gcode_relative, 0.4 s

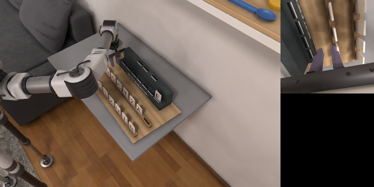R 753 35 139, 0 0 -100, -100 -4 0, 21. Base. Camera 422 -733 987, 32 50 -81, 84 -54 0

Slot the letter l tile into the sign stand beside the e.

G91 G1 X-28.0 Y76.7 Z-13.8
